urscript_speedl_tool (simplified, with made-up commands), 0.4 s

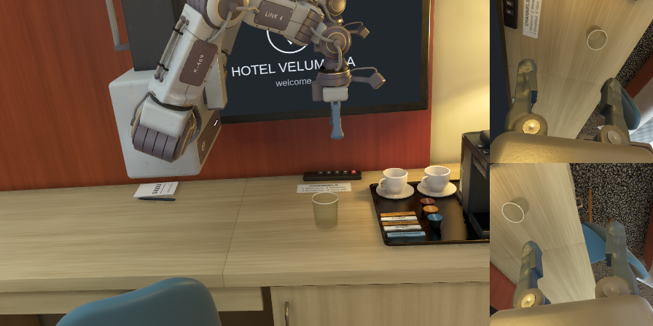R 153 345 999, 0 100 0, -11 0 -99, 72. L 198 305 1311, 0 100 0, -11 0 -99, 72. Base. Camera 708, -4 38 93, 99 11 0

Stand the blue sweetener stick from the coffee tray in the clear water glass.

right: speedl(in_tool([0.000, 0.000, 0.000, 0.00, 0.00, 0.00]), a=5)
right: rq_move(0)
left: speedl(in_tool([0.000, 0.000, 0.000, 0.00, 0.00, 0.00]), a=5)
left: rq_move(0)
set_base([0.213, 0.000, -0.002])
